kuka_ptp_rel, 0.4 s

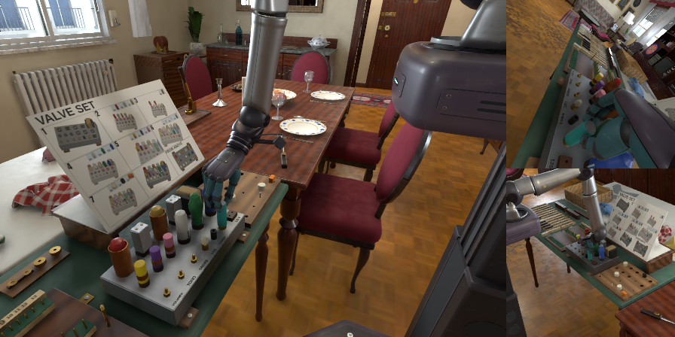R joints 14 83 -1 88 -98 -49 12, 474 43 136, 5 17 -98, 22 96 18, 17, tips 14 31 124, 24 63 125, 5 63 124, -10 40 59, -21 39 54. Torso joints 965. Base. Camera 183 541 558, 34 -81 -49, -92 -40 2

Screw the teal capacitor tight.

PTP_REL {A1 3.65, A2 1.96, A3 7.76, A4 12.18, A5 48.45, A6 -2.13, A7 -24.60}
GRIP(2.2)
SET_ring({ring_x 0.1, ring_y 0.8, ring_z -2.0})
SET_little({little_x -0.4, little_y 0.8, little_z -1.2})
SET_torso({t1 2.8})
